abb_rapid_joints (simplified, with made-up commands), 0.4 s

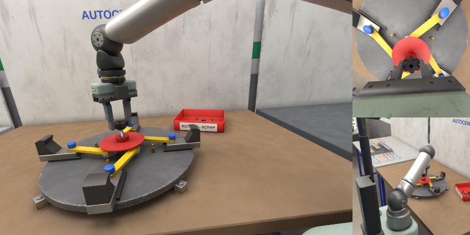R joints -22 56 45 71 -39 68 -152, 489 459 128, 0 0 -100, 64 -77 0, 42. Torso joints 554. Camera -4 332 287, 95 -8 -30, -9 -99 -5
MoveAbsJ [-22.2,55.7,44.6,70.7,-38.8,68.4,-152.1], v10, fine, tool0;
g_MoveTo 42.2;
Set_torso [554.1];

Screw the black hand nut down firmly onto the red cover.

MoveAbsJ [-22.2,56.0,44.4,70.9,-38.9,67.9,-151.8], v10, fine, tool0;
g_MoveTo 32.3;
